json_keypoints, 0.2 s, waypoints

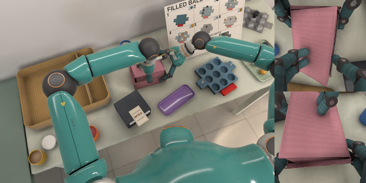R 512 -54 53, 5 69 -72, 100 2 9, 93, tips 0 -59 146, 12 51 147, -12 51 147. L 482 14 97, 18 1 -98, -98 -7 -18, 43, tips 0 30 146, 12 -30 147, -12 -30 147. Base. Camera 61 112 885, 40 -5 -92, -22 -97 -4
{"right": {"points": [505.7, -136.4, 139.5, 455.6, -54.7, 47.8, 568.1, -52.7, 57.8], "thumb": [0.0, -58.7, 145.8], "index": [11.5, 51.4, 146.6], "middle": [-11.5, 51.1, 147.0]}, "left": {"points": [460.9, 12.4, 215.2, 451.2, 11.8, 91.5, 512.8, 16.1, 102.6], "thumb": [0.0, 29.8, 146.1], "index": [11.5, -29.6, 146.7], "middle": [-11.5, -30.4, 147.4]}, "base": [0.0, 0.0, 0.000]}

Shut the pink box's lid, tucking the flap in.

{"right": {"points": [506.2, -137.1, 140.0, 455.3, -55.4, 48.3, 569.4, -53.4, 58.3], "thumb": [0.0, -60.3, 145.8], "index": [11.5, 53.5, 146.7], "middle": [-11.5, 53.2, 147.0]}, "left": {"points": [461.8, 12.1, 210.7, 451.9, 11.8, 89.0, 497.0, 15.0, 93.8], "thumb": [0.0, 26.8, 145.1], "index": [11.5, -26.1, 146.7], "middle": [-11.5, -25.8, 146.4]}, "base": [-0.1, 0.0, 0.000]}
